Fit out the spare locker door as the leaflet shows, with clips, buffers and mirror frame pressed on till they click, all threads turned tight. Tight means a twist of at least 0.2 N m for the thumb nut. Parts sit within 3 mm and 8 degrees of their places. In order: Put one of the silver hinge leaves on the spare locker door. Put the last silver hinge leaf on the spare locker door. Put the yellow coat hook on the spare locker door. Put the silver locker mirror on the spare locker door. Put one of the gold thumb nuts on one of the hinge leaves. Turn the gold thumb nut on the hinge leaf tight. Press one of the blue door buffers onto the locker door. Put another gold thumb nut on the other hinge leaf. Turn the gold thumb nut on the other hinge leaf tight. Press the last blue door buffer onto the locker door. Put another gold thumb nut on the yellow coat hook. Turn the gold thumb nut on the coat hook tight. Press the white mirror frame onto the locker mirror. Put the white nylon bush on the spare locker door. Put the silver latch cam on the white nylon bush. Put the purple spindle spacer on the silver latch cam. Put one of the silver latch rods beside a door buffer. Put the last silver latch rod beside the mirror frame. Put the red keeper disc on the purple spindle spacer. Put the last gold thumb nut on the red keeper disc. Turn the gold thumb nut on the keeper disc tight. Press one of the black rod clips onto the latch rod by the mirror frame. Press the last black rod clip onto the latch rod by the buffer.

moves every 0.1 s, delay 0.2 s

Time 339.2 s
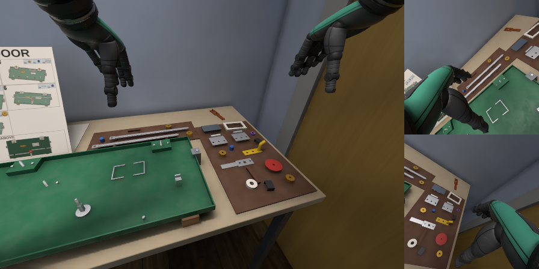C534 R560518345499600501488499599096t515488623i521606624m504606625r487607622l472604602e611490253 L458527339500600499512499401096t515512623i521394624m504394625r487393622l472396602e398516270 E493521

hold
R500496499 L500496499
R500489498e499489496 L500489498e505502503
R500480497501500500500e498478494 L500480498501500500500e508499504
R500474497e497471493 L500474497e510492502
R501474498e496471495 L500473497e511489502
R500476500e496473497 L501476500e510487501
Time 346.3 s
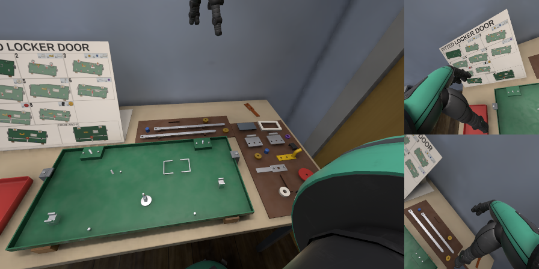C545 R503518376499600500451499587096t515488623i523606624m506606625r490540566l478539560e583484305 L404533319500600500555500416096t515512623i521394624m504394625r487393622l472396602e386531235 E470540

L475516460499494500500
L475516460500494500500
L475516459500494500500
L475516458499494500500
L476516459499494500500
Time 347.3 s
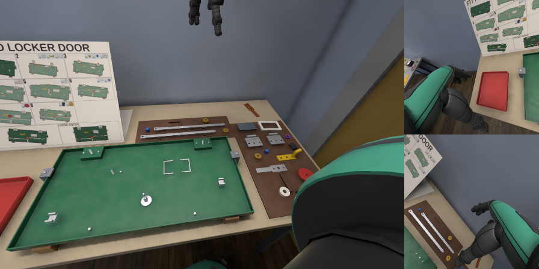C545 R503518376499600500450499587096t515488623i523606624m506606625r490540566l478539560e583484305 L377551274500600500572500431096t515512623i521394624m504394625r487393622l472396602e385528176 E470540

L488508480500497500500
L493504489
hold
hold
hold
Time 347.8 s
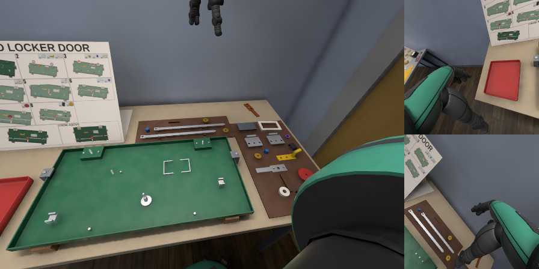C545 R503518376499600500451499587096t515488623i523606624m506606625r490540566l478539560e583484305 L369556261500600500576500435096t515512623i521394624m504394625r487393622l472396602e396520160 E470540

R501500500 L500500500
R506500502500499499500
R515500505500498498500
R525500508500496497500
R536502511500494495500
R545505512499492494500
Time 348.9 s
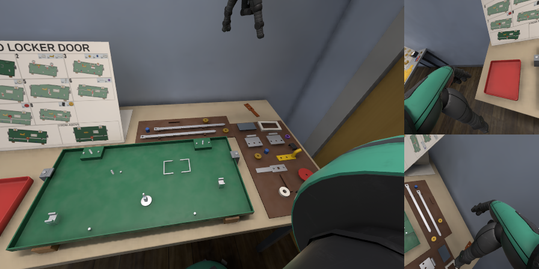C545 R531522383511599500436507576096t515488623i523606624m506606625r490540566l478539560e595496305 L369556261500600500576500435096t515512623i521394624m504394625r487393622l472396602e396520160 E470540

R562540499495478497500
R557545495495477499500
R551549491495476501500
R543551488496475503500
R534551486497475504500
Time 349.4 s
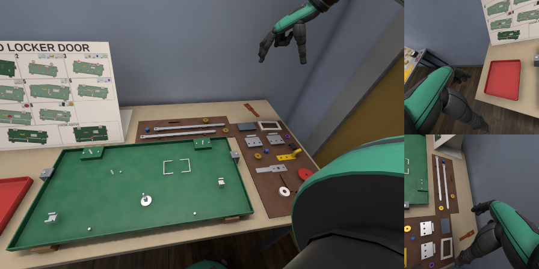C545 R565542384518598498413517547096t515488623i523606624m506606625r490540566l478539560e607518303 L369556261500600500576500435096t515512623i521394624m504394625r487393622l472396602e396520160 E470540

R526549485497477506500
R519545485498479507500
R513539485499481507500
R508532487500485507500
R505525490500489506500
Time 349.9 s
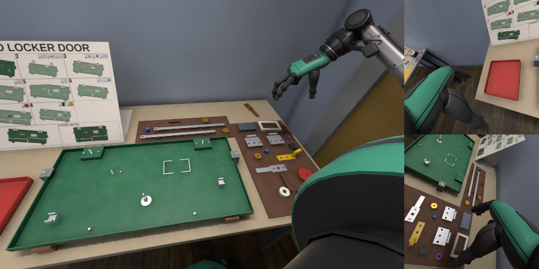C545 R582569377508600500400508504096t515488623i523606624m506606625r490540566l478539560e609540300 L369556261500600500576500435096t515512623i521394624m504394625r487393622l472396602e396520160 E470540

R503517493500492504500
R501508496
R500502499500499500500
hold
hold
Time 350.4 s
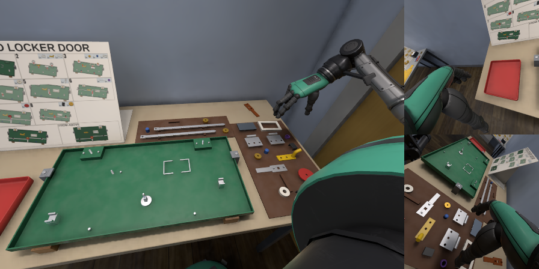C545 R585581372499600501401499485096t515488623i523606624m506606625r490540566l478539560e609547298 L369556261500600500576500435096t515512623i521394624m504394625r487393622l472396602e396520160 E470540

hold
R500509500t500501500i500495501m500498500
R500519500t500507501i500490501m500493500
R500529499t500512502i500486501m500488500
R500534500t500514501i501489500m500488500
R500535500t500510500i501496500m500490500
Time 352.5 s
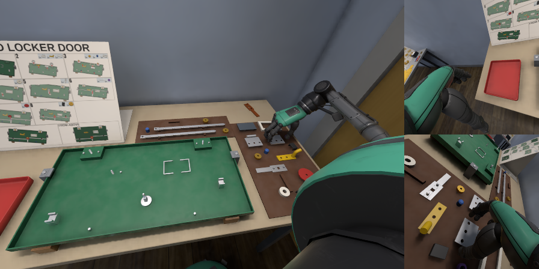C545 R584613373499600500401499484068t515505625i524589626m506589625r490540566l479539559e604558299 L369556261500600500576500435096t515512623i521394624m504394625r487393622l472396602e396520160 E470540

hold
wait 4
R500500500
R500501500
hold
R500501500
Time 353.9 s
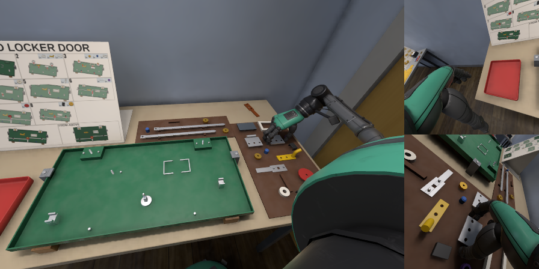C545 R584616373500600500401500484068t515505625i524589626m506589625r490540566l479539559e603560299 L369556261500600500576500435096t515512623i521394624m504394625r487393622l472396602e396520160 E470540

R500501499
R500502499
hold
R500500500
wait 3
Rm501501501
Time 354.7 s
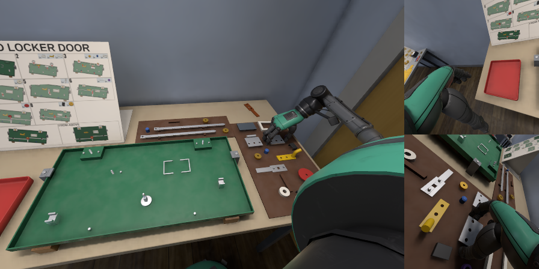C545 R584617373500600500401500484068t515505625i524589626m506588625r490540566l479539559e603560299 L369556261500600500576500435096t515512623i521394624m504394625r487393622l472396602e396520160 E470540

hold
R500500500
R500499500
R500498500m500502500
hold
Rm500500499
hold
Rm500499500
Rt500502500i500497500m500496500
Rt500503500i500496500m500495500
Ri500496500m500495500
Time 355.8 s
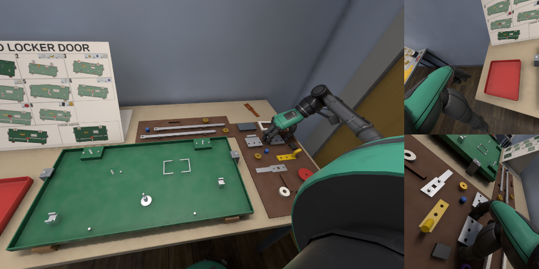C545 R584616373500600500401500484069t515505625i524589626m507589625r490540566l479539559e603560299 L369556261500600500576500435096t515512623i521394624m504394625r487393622l472396602e396520160 E470540

Rt500503500i500496500m500495500
Rt500503500i500496500m500495500
Ri500496500m499500500
Rt500499500i500500499m500499500
Rt500511500i499495500m500494499r500500498l500500499
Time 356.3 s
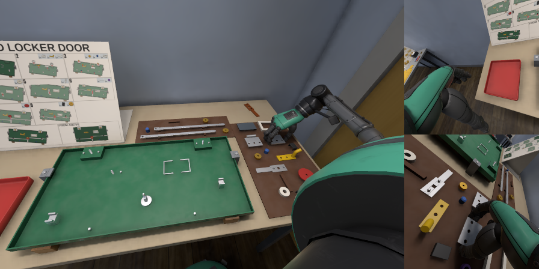C545 R584616373500600500401500484060t515508625i524583626m507583625r490540566l479539559e603560299 L369556261500600500576500435096t515512623i521394624m504394625r487393622l472396602e396520160 E470540

Rt501523497i499490499m500488497r500500497l500500497
Rt502530495i499486499m499486497r500500497
Rt502528495r500500497l501500497
Rt502529495i499484498m500484497r500500497
Rt501529495r500500497l501501498
Rr500500497l500500498
hold
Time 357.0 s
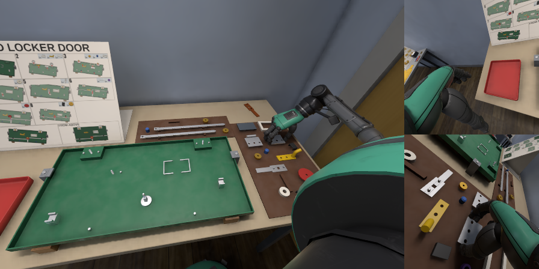C545 R584616373500600500401500484056t516511625i524582625m506582625r490540562l479539556e603560299 L369556261500600500576500435096t515512623i521394624m504394625r487393622l472396602e396520160 E470540

R500497500m499484496r500501497l500500498
R500489500
R500479500
R499466500r500501499l500501499
R497458499
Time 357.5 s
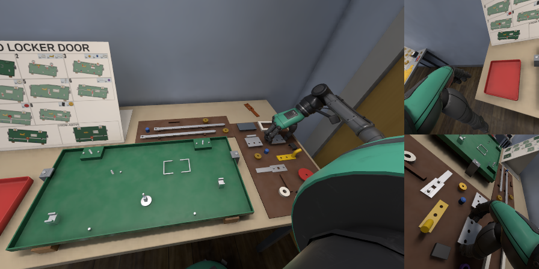C545 R584614373500600500401500484056t515510625i524581625m506581625r490541558l479540553e604559299 L369556261500600500576500435096t515512623i521394624m504394625r487393622l472396602e396520160 E470540

R491454498
R481459496r499501499l500501499
R466473493
R455487490e500504498
R450495490500500501500e499505499
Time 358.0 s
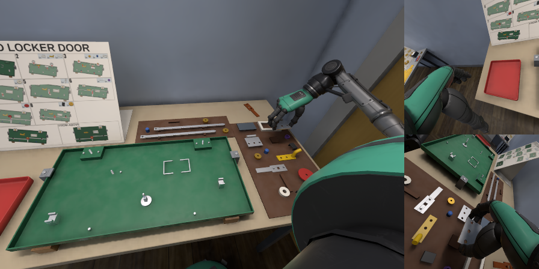C545 R579593372500600500401500484056t515510625i524581625m506581625r490542556l478541551e607553298 L369556261500600500576500435096t515512623i521394624m504394625r487393622l472396602e396520160 E470540

R450499490e498504500
R449500490
R449500490
R449500489
R449500490
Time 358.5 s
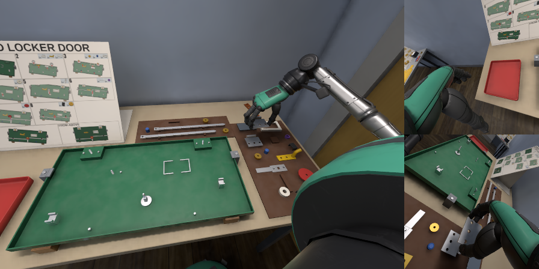C545 R554590367500600500401500484056t515510625i524581625m506581625r490542556l478542551e606555298 L369556261500600500576500435096t515512623i521394624m504394625r487393622l472396602e396520160 E470540

R449500490
R449500490
R448500490
R450503491
R455511492
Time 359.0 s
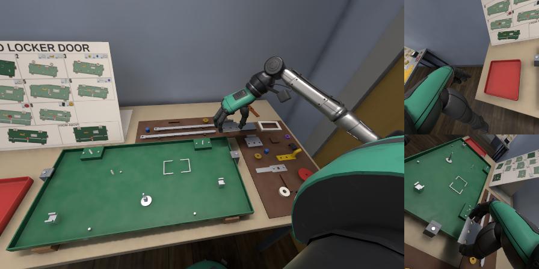C545 R526590361500600499401500484056t515510625i524581625m506581625r490542556l478542551e600558304 L369556261500600500576500435096t515512623i521394624m504394625r487393622l472396602e396520160 E470540

R465519493
R481522496500500501500
R493519499
R499511500
hold
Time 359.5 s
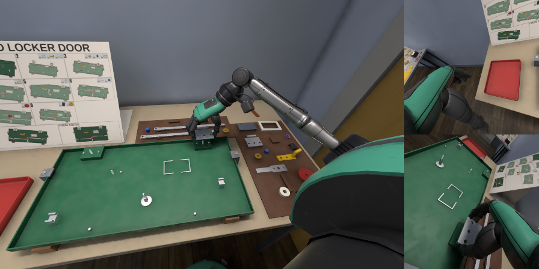C545 R506597357500600499401500484056t515510625i524581625m506581625r490542556l478542551e589567309 L369556261500600500576500435096t515512623i521394624m504394625r487393622l472396602e396520160 E470540

hold
R500502500503501501500
R500505501505501501500
R500505501
R501503500
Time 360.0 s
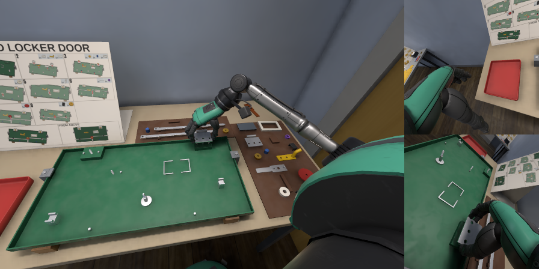C545 R506601357499600501401499485056t515510625i524581625m506581625r490542556l478542551e590568308 L369556261500600500576500435096t515512623i521394624m504394625r487393622l472396602e396520160 E470540

R500503500
R500503500
hold
hold
hold
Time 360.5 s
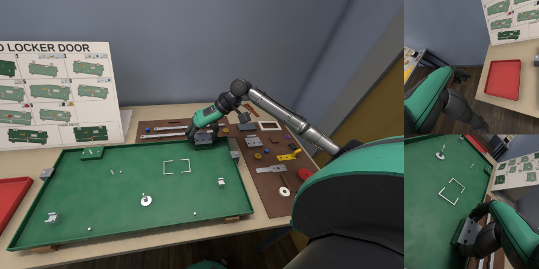C545 R506603358498600503401499485056t515510625i524581625m506581625r490542556l478542551e590568307 L369556261500600500576500435096t515512623i521394624m504394625r487393622l472396602e396520160 E470540

R500502500
R500505500
R500507500
R500506500
R500503499
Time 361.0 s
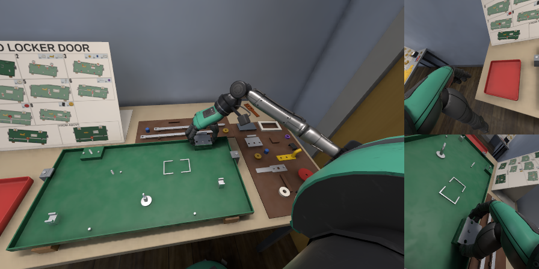C545 R506605358498600503401499485056t515510625i524581625m506581625r490542556l478542551e590569307 L369556261500600500576500435096t515512623i521394624m504394625r487393622l472396602e396520160 E470540

hold
R500499500501500500500
hold
R500500500t500523497i499488499m500488498r500501500
Rt500508500i500496500m500496500
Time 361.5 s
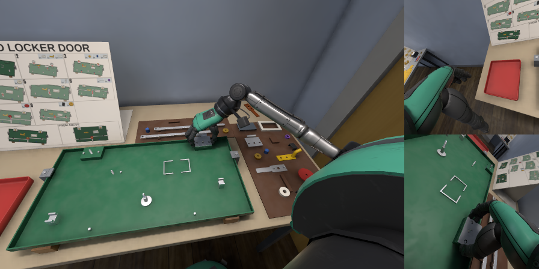C545 R506606358498600504401499485056t515510625i524581625m506581625r490542556l478542551e590569306 L369556261500600500576500435096t515512623i521394624m504394625r487393622l472396602e396520160 E470540

R500499500t500499500i500501500m500501500r500499500
R500498500t500499500i500501500r500499500
R500497500t500499500i500502500m500502500
R500493500t500499500i500502500m500502500
R500489499t500497500i500504500m500504500
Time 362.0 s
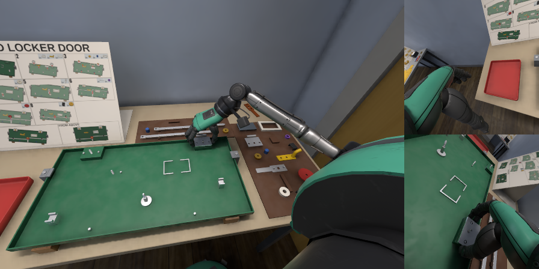C545 R506606358498600504401499485060t515508625i524583626m507583626r490542556l478542551e590569306 L369556261500600500576500435096t515512623i521394624m504394625r487393622l472396602e396520160 E470540

R500483499t500498500r500500503l500499503
R500478500r500499503
R500474501r500499507l501498506
R501474500t500501500
R500483500r500500504l500500503
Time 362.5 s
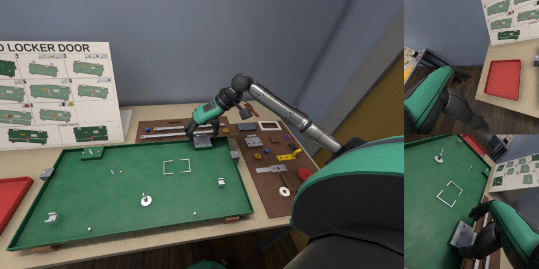C545 R506597357498600504401499485067t515505625i524587626m507587626r490541559l478540554e590567308 L369556261500600500576500435096t515512623i521394624m504394625r487393622l472396602e396520160 E470540

R500494500r500500502l500500502
Rr500500502
hold
R502500500t500499500i500502500m500502500l501500501
R512500502
R525499505499500500500i500501500
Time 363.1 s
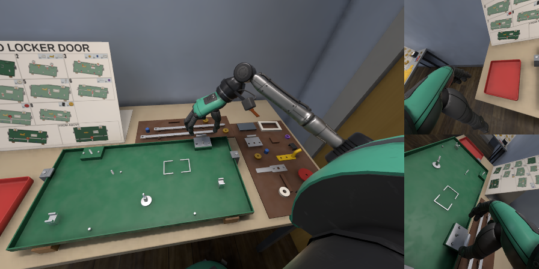C545 R506592358498600504401499485066t515506625i524587626m507587626r490541565l478539559e590565309 L369556261500600500576500435096t515512623i521394624m504394625r487393622l472396602e396520160 E470540

R538498508
R546499509499499500500
R549499510
R550499511499499499500
R551498510
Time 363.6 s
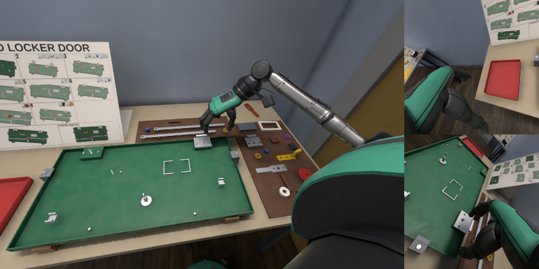C545 R521591361498600503401499484068t515505625i524589626m507589626r490541566l479539559e599560305 L369556261500600500576500435096t515512623i521394624m504394625r487393622l472396602e396520160 E470540

R551499510498499499500
R551503510
R548508510
R536522507499499499500
R523534504
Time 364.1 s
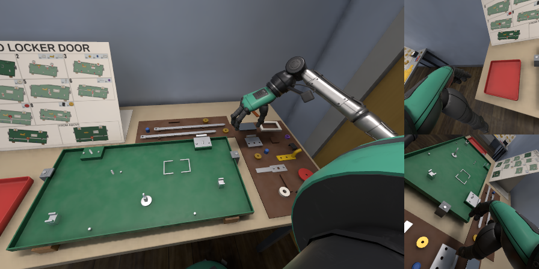C545 R548591366498600502401498483068t515505625i524589626m507589626r490541566l479539559e606555299 L369556261500600500576500435096t515512623i521394624m504394625r487393622l472396602e396520160 E470540

R511534502
R503526501499500499500
R499513500
hold
R500500499
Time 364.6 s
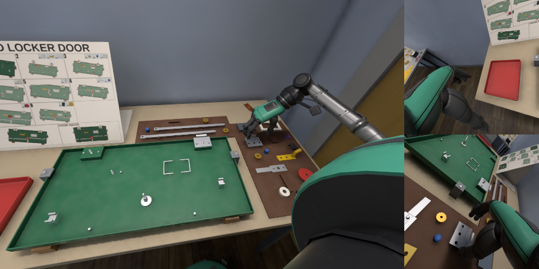C545 R559605368499600500402499482068t515505625i524589626m507589626r490541566l479539559e605559297 L369556261500600500576500435096t515512623i521394624m504394625r487393622l472396602e396520160 E470540

hold
R500501500
R500506500
R500512500
R500516500e499502500
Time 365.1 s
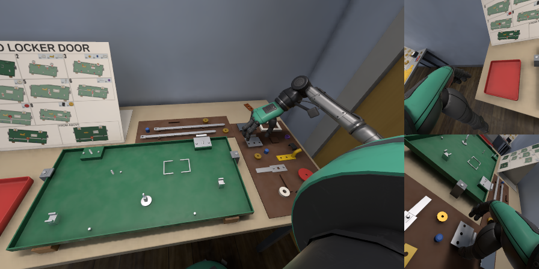C545 R559607368499600500402499482068t515505625i524589626m507589626r490541566l479539559e605559297 L369556261500600500576500435096t515512623i521394624m504394625r487393622l472396602e396520160 E470540

R500517500
R501514500
R500511500
R500506500
hold
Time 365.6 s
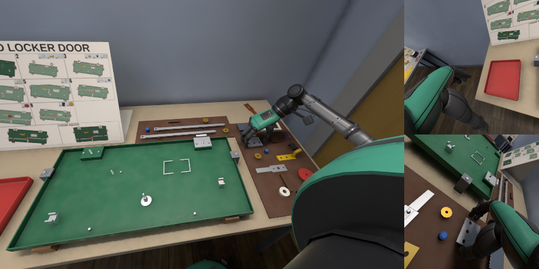C545 R559614368499600500402499482068t515505625i524589626m507589626r490541566l479539559e604561297 L369556261500600500576500435096t515512623i521394624m504394625r487393622l472396602e396520160 E470540

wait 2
Rt500503500i500496500m500495500
hold
Ri500496500m500495500
Rt500502500i500495500m500495500
Rt500503500m500495500
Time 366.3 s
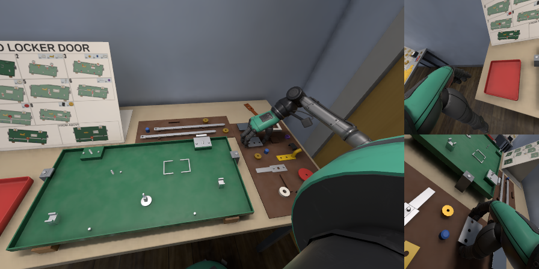C545 R559616368499600500402499482063t515507625i524586626m507585626r490541566l479539559e604562297 L369556261500600500576500435096t515512623i521394624m504394625r487393622l472396602e396520160 E470540

Rt500498500i500495500m500500499
Rt501509500m500496499l500500499
Rt501521498i499492499m499491498r500500497l500500497
Rt502531495i499488498m499486497
Rt502529495r500500497l501500497
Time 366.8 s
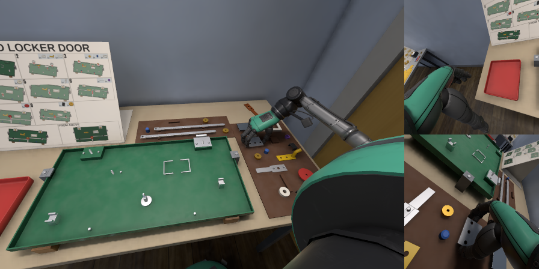C545 R559616368499600500402499482059t515507625i524581626m507582625r490541566l479539559e604562297 L369556261500600500576500435096t515512623i521394624m504394625r487393622l472396602e396520160 E470540

Rt502530494i499484498m500484496r500500497l501501498
Rl501501498
Rr500500497l500500498
hold
Rr500501497l500500498
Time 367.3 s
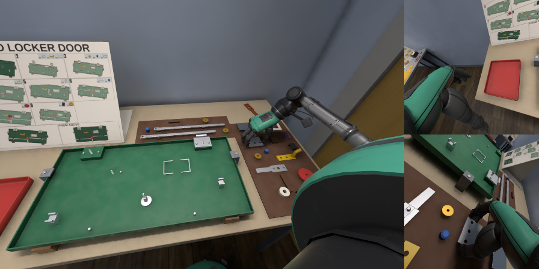C545 R559616368499600500402499482056t515510624i524581625m507581625r490541561l479540555e604562297 L369556261500600500576500435096t515512623i521394624m504394625r487393622l472396602e396520160 E470540

R500495500
R500486500
R500474500t501530495r500501498l500501499
R499462500
R495456499
R487454497
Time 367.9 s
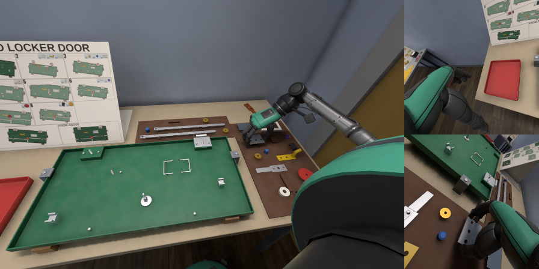C545 R559610368499600500402499482056t515510624i524581625m507581625r490542557l479540552e605560297 L369556261500600500576500435096t515512623i521394624m504394625r487393622l472396602e396520160 E470540

R475463495
R460478493e498491508
R452491492
R449497491500501500500
R448500491
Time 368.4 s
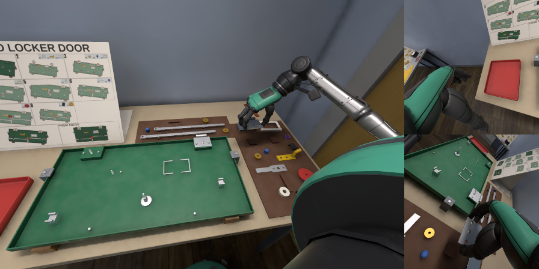C545 R549591366499600500402499482056t514510624i524581625m507581625r490542556l478541551e605554300 L369556261500600500576500435096t515512623i521394624m504394625r487393622l472396602e396520160 E470540

R448500490
R447500490
R447500491
R448499491
R448499491
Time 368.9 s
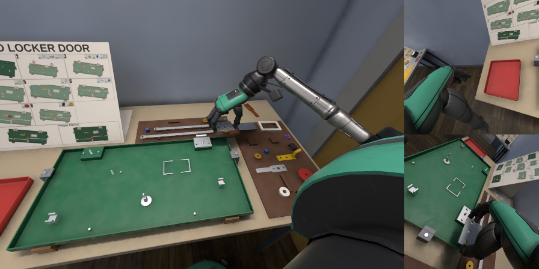C545 R521590361500600499401500483056t514510624i524581625m507581625r490542556l478541551e597559307 L369556261500600500576500435096t515512623i521394624m504394625r487393622l472396602e396520160 E470540

R448499491
R448500490
R448500490500501501500
R448499491
R448499491
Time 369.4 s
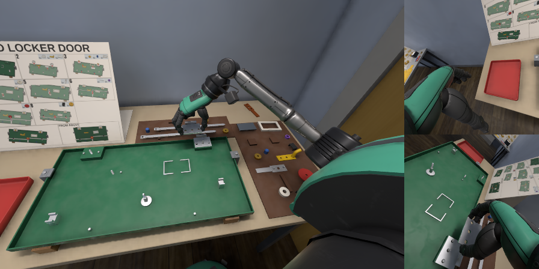C545 R493590356500600499401500483056t514510624i524581625m507581625r490542556l478541551e579567315 L369556261500600500576500435096t515512623i521394624m504394625r487393622l472396602e396520160 E470540

R448499490501500501500
R449499490t503530495i498485498r499501500l500501499
R449500491
R449500491
R448500491501501501500
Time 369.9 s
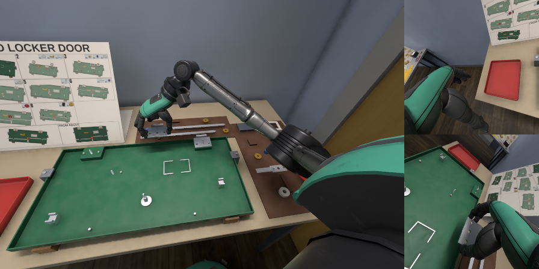C545 R465590351500600499401499484056t514510624i524581625m507581625r490542556l478541551e557570321 L369556261500600500576500435096t515512623i521394624m504394625r487393622l472396602e396520160 E470540

R448499491
R449500490
R449500490
R449500491
R452505492500501501500
